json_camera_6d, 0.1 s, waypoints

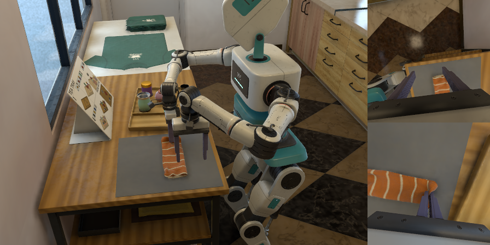R -59 78 1793, 3 88 48, -13 -47 87, 5. L 29 130 1426, 3 85 53, -99 9 -8, 90. Base. Camera 1872, -3 -84 -53
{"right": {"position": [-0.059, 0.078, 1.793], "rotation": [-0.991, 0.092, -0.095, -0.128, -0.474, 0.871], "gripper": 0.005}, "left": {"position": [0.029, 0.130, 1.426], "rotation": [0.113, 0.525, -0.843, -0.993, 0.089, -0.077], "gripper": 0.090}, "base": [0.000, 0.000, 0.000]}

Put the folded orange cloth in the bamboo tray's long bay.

{"right": {"position": [-0.060, 0.052, 1.773], "rotation": [-0.991, 0.098, -0.097, -0.132, -0.483, 0.865], "gripper": 0.004}, "left": {"position": [0.029, 0.130, 1.427], "rotation": [0.112, 0.524, -0.844, -0.993, 0.097, -0.072], "gripper": 0.090}, "base": [0.000, 0.000, 0.000]}
